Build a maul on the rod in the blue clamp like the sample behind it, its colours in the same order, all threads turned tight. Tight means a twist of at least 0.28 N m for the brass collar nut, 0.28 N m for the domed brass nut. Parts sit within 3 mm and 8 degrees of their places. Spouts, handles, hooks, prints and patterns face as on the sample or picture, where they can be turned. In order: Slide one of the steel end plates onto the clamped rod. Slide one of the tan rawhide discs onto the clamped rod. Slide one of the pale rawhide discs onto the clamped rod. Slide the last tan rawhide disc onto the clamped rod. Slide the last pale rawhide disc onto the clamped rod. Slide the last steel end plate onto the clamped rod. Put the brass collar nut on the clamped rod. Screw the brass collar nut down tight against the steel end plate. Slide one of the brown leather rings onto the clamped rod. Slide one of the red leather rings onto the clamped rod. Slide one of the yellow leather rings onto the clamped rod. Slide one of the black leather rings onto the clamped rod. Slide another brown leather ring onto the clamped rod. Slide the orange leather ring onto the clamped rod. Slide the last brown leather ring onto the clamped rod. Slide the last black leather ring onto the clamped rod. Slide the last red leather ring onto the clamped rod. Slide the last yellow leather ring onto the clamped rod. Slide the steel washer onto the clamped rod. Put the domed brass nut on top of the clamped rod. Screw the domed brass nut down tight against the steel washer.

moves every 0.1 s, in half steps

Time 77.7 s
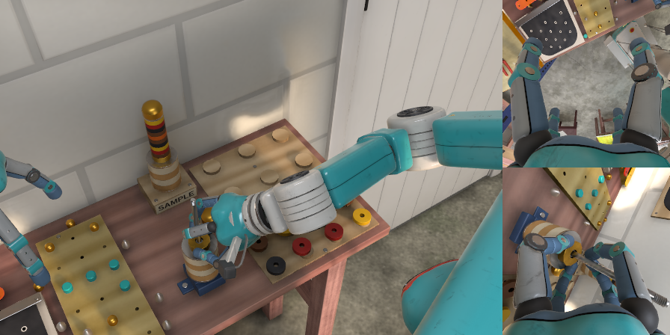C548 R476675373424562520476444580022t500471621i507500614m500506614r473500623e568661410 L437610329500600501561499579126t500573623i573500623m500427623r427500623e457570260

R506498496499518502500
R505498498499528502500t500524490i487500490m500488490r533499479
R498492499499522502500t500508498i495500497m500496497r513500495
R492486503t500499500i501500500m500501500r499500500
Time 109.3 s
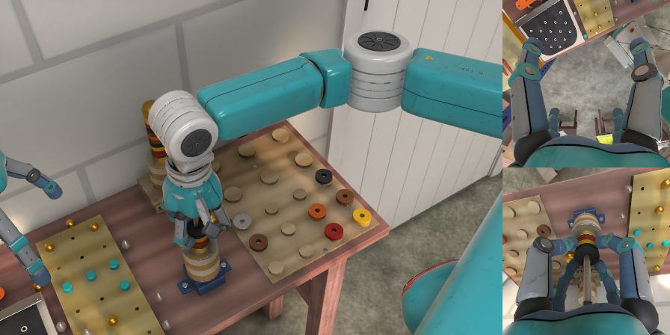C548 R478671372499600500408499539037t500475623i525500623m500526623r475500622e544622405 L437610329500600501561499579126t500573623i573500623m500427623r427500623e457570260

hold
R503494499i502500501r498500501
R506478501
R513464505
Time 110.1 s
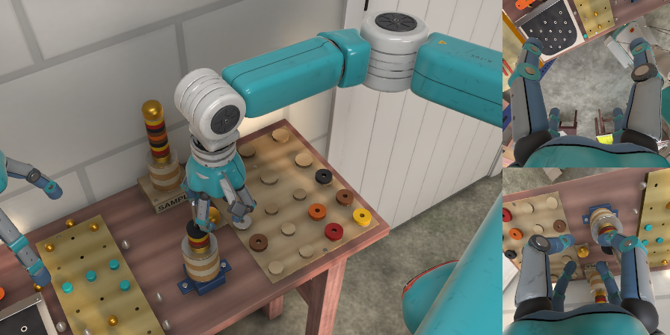C548 R487666377499600500408499539044t500471623i529500623m500529623r471500623e551620415 L437610329500600501561499579126t500573623i573500623m500427623r427500623e457570260

R548580529
R544586527
R539584524
R536578523
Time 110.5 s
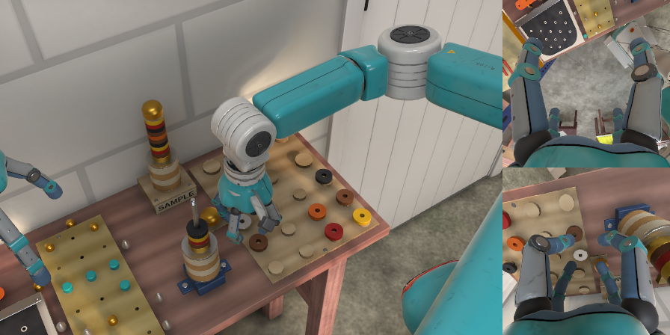C548 R497686384499600500408499539044t500471623i529500623m500529623r471500623e561631421 L437610329500600501561499579126t500573623i573500623m500427623r427500623e457570260

R528560516
R520542510
R510520503
R504504500
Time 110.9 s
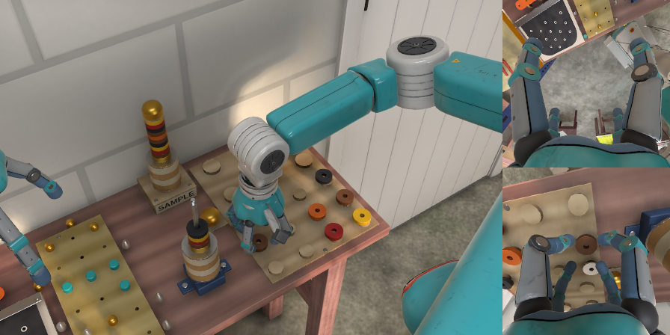C548 R501696387499600499408499539044t500471623i529500623m500529623r471500623e565637423 L437610329500600501561499579126t500573623i573500623m500427623r427500623e457570260

hold
hold
R500508500
R500520500
R501524498
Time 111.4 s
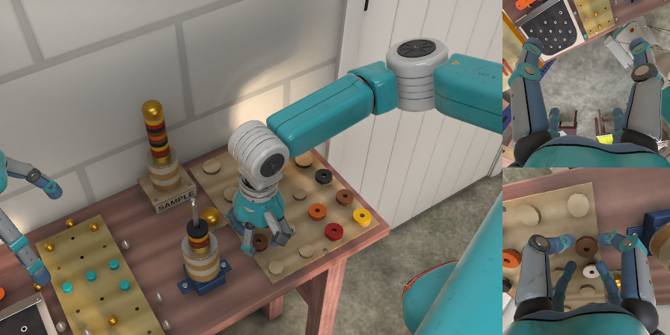C548 R501699387499600499408499539044t500471623i529500623m500529623r471500623e565638422 L437610329500600501561499579126t500573623i573500623m500427623r427500623e457570260

R501520498t500503501i495500500m500497501r505500500
R501512498t500511501i487500500m500489501r512500500
Rt500511500m500489500r513500499
Rt500503499i496500499m500497499r504500499
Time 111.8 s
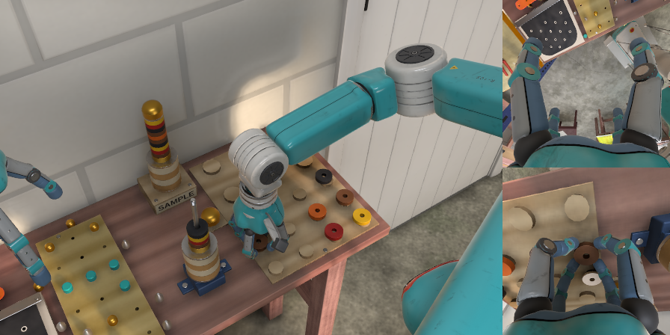C548 R501702387499600499408499539029t500479624i521500624m500522624r479500624e565640422 L437610329500600501561499579126t500573623i573500623m500427623r427500623e457570260

Rt500506497i490500495m500491496r509500496
Rt500511494i483500491m500484492r516500492
Rt500514494i479500490m500480491r520500490
R503494499i480500490r520500490
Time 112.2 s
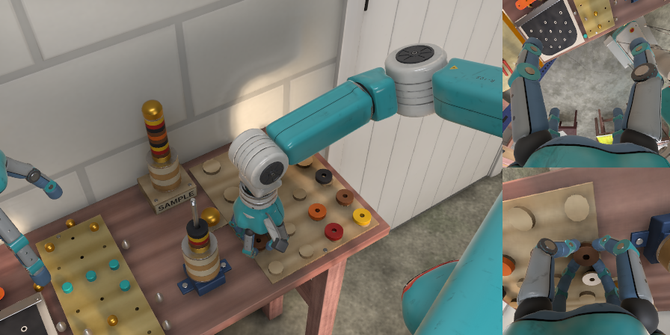C548 R501702387499600499408499539026t500481622i520500623m500520622r480500623e565640422 L437610329500600501561499579126t500573623i573500623m500427623r427500623e457570260

R501480498m500482491
R497460496t500512494e492476503
R490434493e485460503
R485414490
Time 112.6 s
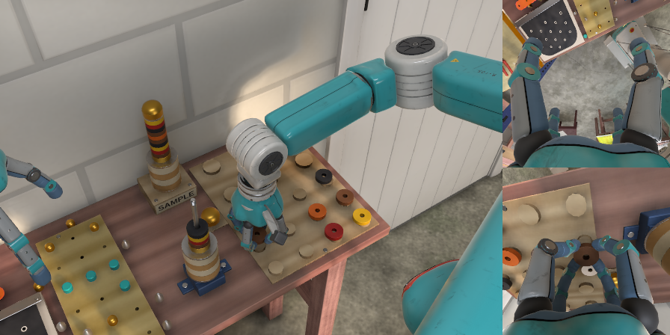C548 R500694386499600500408499539026t500481623i519500623m500520622r480500623e564635422 L437610329500600501561499579126t500573623i573500623m500427623r427500623e457570260

R480404486
R475400483
R471400478
R469400477
